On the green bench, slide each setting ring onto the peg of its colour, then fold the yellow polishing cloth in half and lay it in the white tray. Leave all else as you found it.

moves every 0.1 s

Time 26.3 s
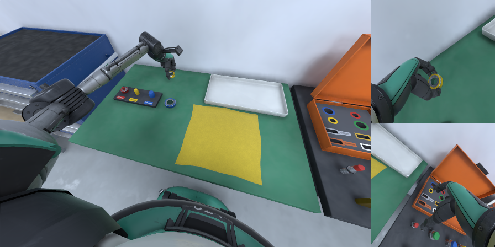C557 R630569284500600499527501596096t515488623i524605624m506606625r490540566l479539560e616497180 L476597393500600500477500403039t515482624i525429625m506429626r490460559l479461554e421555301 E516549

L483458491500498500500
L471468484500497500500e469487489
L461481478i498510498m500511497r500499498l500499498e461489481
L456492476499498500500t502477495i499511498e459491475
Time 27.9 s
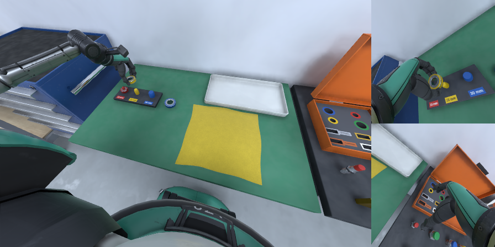C557 R629569284500600499527501596096t515488623i524605624m506606625r490540566l479539560e616497180 L433588369501600500487500401039t515483624i524429626m507429626r489457555l478458551e385537272 E516549

Lt501480496
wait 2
L501509500
L501519500
L500523499
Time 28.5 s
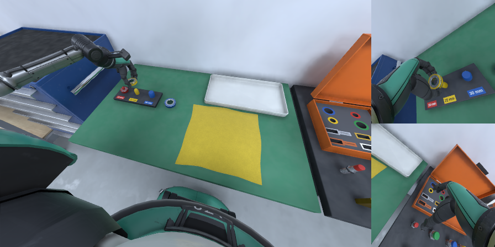C557 R630569284500600499527501596096t515488623i524605624m506606625r490540566l479539560e616497180 L433590369501600500487500401039t515483624i524429626m507429626r489457555l478458551e385538273 E516549

L499521499
L500517499
L501512500
L501508500
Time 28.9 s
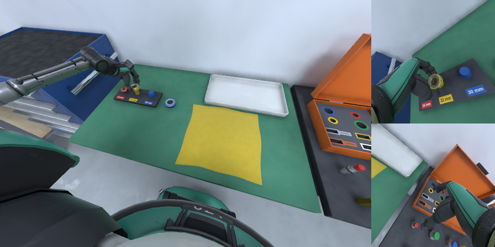C557 R630569284500600499527501596096t515488623i524605624m506606625r490540566l479539560e616497180 L433600369501600500487500401039t515483624i524429626m507429626r489457555l478458551e385540273 E516549

L500508500
L499509500
L500510499
L500508499
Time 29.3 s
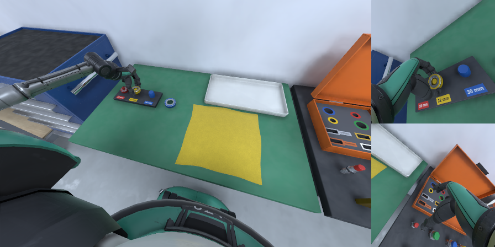C557 R630569284500600499527501596096t515488623i524605624m506606625r490540566l479539560e616497180 L433603369500600500487500401039t515483624i524429626m507429626r489457555l478458551e386541273 E516549

L500507500m499510496
L500505500
L500503500
L500501500t501479496i499510498m500510497
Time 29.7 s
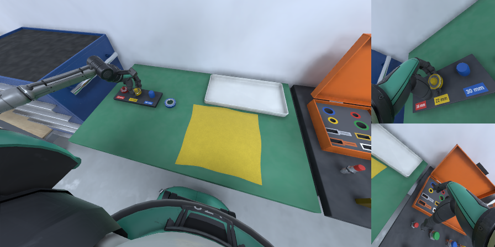C557 R629569284500600499527501596096t515488623i524605624m506606625r490540566l479539560e616497180 L433606369500600500487500401039t515483624i524429626m506429625r489457555l478458551e386542273 E516549

Lt501478496
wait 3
Lt502480496
hold
Lt501481497i499509498
hold
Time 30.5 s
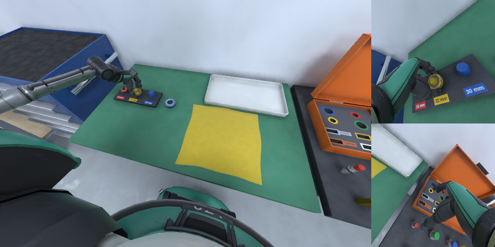C557 R629569284500600499527501596096t515488623i524605624m506606625r490540566l479539560e616497180 L433607369500600500487500401039t515483624i524429626m506429625r489457555l478458551e386542273 E516549

hold
L500499499t501490499i499505499m500505499
Lt500500499i499500500m500501500
Lt500501500i500499500m500499500
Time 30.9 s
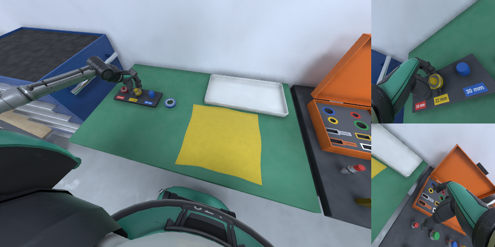C557 R629569284500600499527501596096t515488623i524605624m506606625r490540566l479539560e616497180 L433607369500600500487500401040t515483625i524429626m506429626r489457555l478458551e386542273 E516549

Lt500501500i500498500m500498500
Lt500501500i500498500m500498500
Lt500502500i500497500m500497500
Lt500507500i500490500m500491500r500502504l501502503
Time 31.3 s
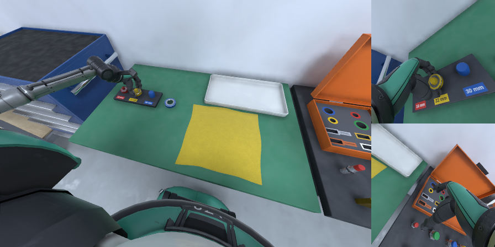C557 R629569284500600499527501596096t515488623i524605624m506606625r490540566l479539560e616497180 L433606369500600500487500401046t515486624i524425626m506425626r489457555l478458551e386542273 E516549

Lt500511500i500486500m500486500r500501503l500501503
Lt500511500i500486500m500486500r500502507l501502506
Lt500506499m500491499r500501504l500501503
Ll501502504
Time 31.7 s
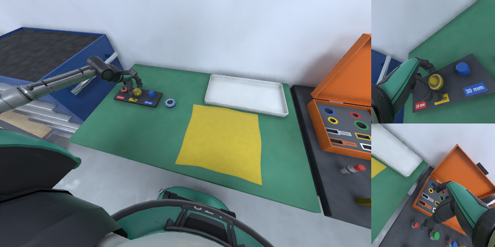C557 R629569284500600499527501596096t515488623i524605624m506606625r490540566l479539560e616497180 L433606369500600500487500401072t515497624i524410626m506410626r490459562l478460556e386542273 E516549

Lr500500502l501501503
hold
Lr500500502
Lr500500502l500500501
hold
L501497500
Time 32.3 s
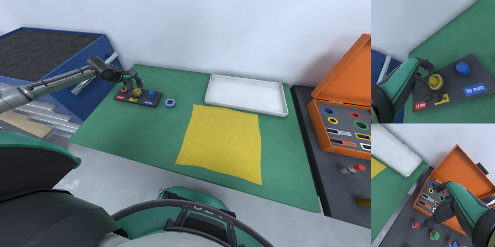C557 R629569284500600499527501596096t515488623i524605624m506606625r490540566l479539560e616497180 L433606369500600500487500401072t515497624i524410626m506410625r490459565l479461559e386542273 E516549

L500493500r500501501
L500486500
L501479499
L509475496500501500500
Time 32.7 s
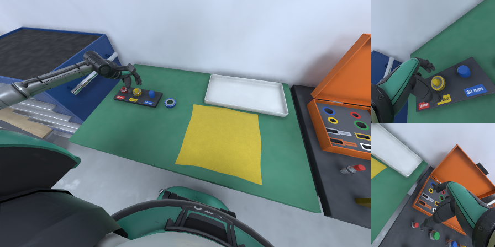C557 R629569284500600499527501596096t515488623i524605624m506606625r490540566l479539560e616497180 L433601369501600500487500401072t515497624i524410626m506410625r490460566l478461559e385540273 E516549

L522474491500502501500
L535480486500503501500
L545490482500504500500
L550498480499504500500e510510513
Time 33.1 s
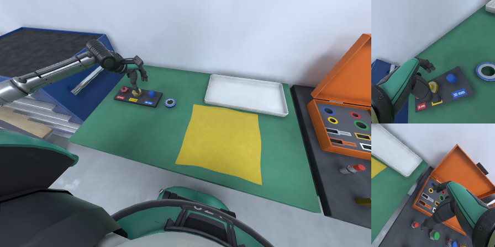C557 R630569284500600499527501596096t515488623i524605624m506606625r490540566l479539560e616497180 L447593364500600501483501401072t515497624i524410626m506410625r490460566l478461559e387541275 E516549

L551501480499504500500
L549503481500505500500
L546506481500505500500
L539510484500504500500
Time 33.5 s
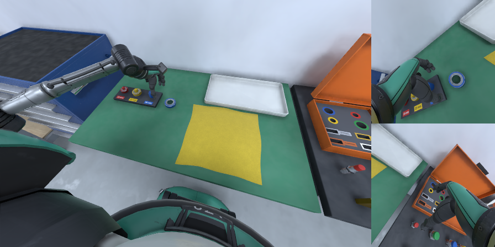C557 R629569284500600499527501596096t515488623i524605624m506606625r490540566l479539560e615497180 L468594355500600500477500403072t515497624i524410626m506410625r490460566l478461559e393548281 E516549

L528515489500504500500
L517516493500504499500
L508512497500503499500
L502508499
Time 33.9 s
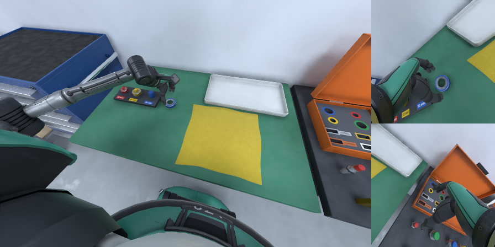C557 R629569284500600499527501596096t515488623i524605624m506606625r490540566l479539560e615497180 L477600352500600500472500404072t515497624i524410626m506410625r490460566l478461559e397552283 E516549

hold
hold
hold
hold
hold
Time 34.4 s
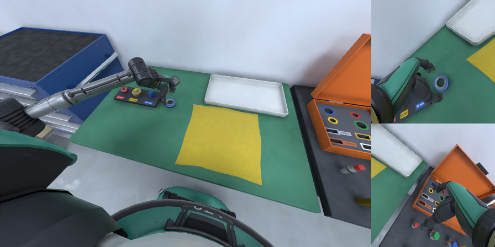C557 R629569284500600499527501596096t515488623i524605624m506606625r490540566l479539560e615497180 L477601352500600500471500404072t515497624i524410626m506410625r490460566l478461559e397553283 E516549

L501508501
L502517502
L501520501
L500518501
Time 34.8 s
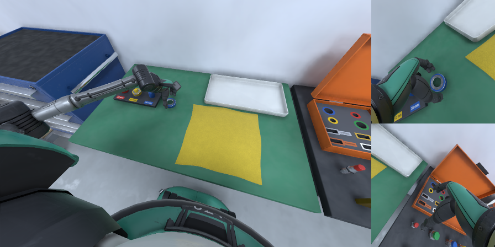C557 R629569284500600499527501596096t515488623i524605624m506606625r490540566l479539560e615497180 L478607353500600500471500404072t515497624i524410626m506410625r490460566l478461559e398555283 E516549

L500514500
L501509499
L500505500
hold
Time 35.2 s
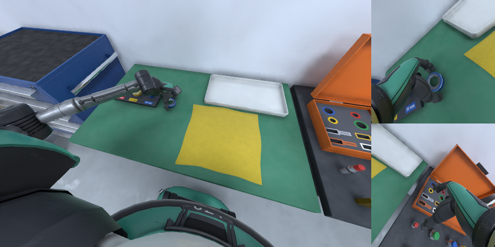C557 R629569284500600499527501596096t515488623i524605624m506606625r490540566l479539560e615497180 L478611353500600501471501404072t515497624i524410626m506410625r490460566l478461559e398557283 E516549

Lt500500501
hold
L499500500
L500495500
L500489500
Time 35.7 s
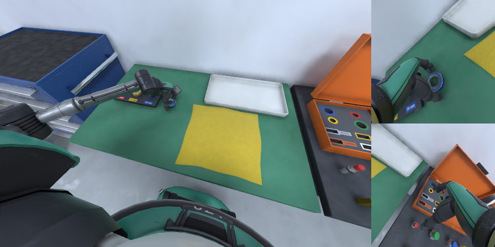C557 R629569284500600499527501596096t515488623i524605624m506606625r490540566l479539560e616497180 L478611353500600500472500404072t515497625i524410626m506410625r490460566l478461559e398556283 E516549

L500481500
L500478499
L500482500
L500488500
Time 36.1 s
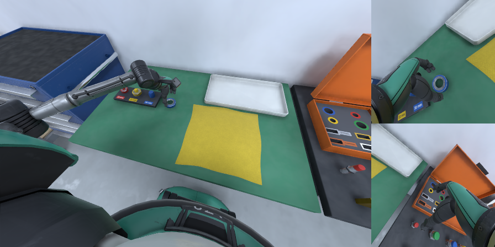C557 R629569284500600499527501596096t515488623i524605624m506606625r490540566l479539560e615497180 L478603353500600501472501404072t515497625i524410626m506410625r490460566l478461559e398554284 E516549

hold
L500498500
hold
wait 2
L500508500e501499501
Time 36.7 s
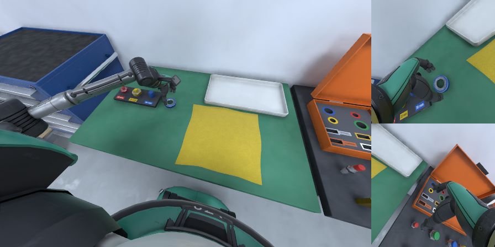C557 R629569284500600499527501596096t515488623i524605624m506606625r490540566l479539560e616497180 L478601353500600500472500404072t515497625i524410626m506410625r490460566l478461559e397554284 E516549

L500517500
L500519500
L500519500
L500514500
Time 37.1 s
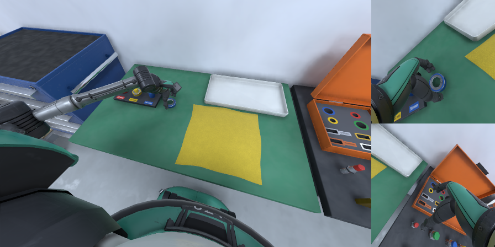C557 R629569284500600499527501596096t515488623i524605624m506606625r490540566l479539560e616497180 L478609353500600500471500404072t515497625i524410626m506410625r490460566l478461559e398555283 E516549

L500509499
L500504500
hold
Lt500497500i499500500m500502500
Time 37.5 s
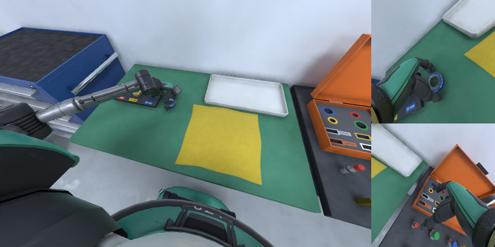C557 R630569284500600499527501596096t515488623i524605624m506606625r490540566l479539560e616497180 L478611353500600500471500404073t515497625i524410626m506410625r490460566l478461559e398556283 E516549

Lt501493500i499502500m500504500r500499498l501499498
L499500500t501489500i499503500m500505500r500500497
L499495500i500504500l501499497
L499489500t500494500m500501500r500500497
L500482500t499508500i500497500m500496501r500500502l500500502
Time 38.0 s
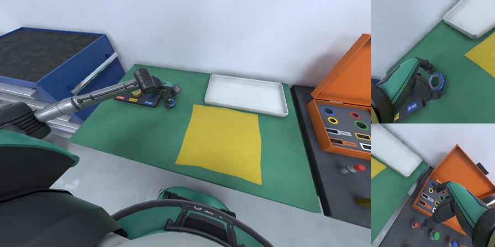C557 R629569284500600499527501596096t515488623i524605624m506606625r490540566l479539560e616497180 L478610353500600500471500404061t516489625i523413626m506414625r490460563l479460557e398555283 E516549

L501478500t499510499m500495500r500500502l500501503
L500486500t500508499
Lt500502500r500500502
Lr500500501
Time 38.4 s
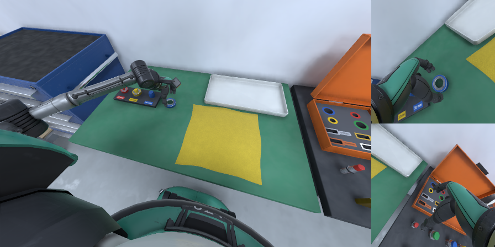C557 R629569284500600499527501596096t515488623i524605624m506606625r490540566l479539560e615497180 L478604353500600500472500404073t515498624i523410626m506410625r490460565l479461559e397554284 E516549

L500502500
L500508499
L501513499
L501512500
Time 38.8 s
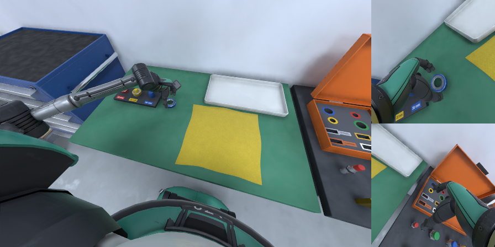C557 R629569284500600499527501596096t515488623i524605624m506606625r490540566l479539560e616497180 L478607353500600500471500404072t515497625i523410626m506409625r490460566l479461559e398555283 E516549

L500508500
L500504499
hold
hold
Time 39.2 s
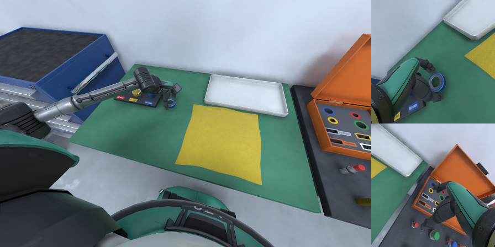C557 R629569284500600499527501596096t515488623i524605624m506606625r490540566l479539560e616497180 L478609353500600500472500404072t515497625i523410626m506409625r490460566l479461559e398556283 E516549

L500493500
L500487500
L500481500
L499478500
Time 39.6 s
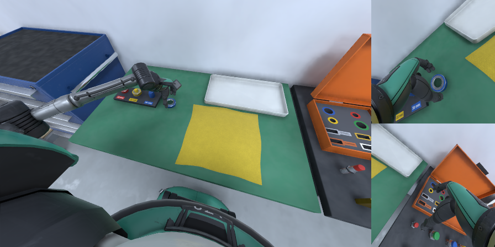C557 R630569284500600499527501596096t515488623i524605624m506606625r490540566l479539560e616497180 L478604353500600501472501404072t515497625i523410626m506409625r490460566l479461559e398554284 E516549

L499481500
L500487500
hold
hold
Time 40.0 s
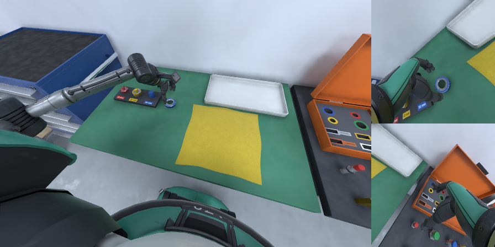C557 R630569284500600499527501596096t515488623i524605624m506606625r490540566l479539560e616497180 L478598353500600501471501404072t515497625i523410626m506409625r490460566l479461559e397553284 E516549

hold
hold
hold
L500506500
L500513501
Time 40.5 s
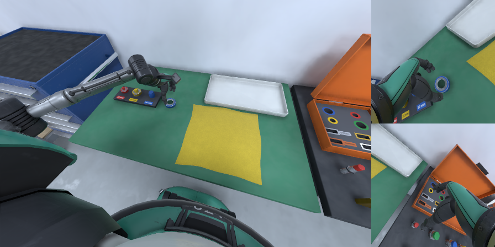C557 R629569284500600499527501596096t515488623i524605624m506606625r490540566l479539560e616497180 L478600353500600500471500404072t515497625i523410626m506409625r490460566l479461559e397553284 E516549

L499519501
L499522500
L500520500
L500516500
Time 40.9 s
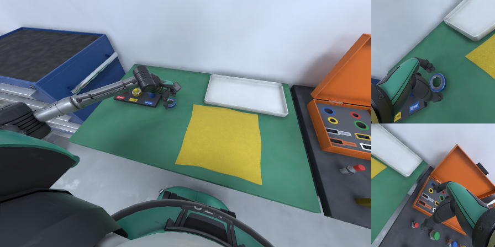C557 R629569284500600499527501596096t515488623i524605624m506606625r490540566l479539560e616497180 L478609353500600500471500404072t515497625i523410626m506409625r490460566l479461559e398556283 E516549

L500511500
L500507500
L500503500
hold
hold
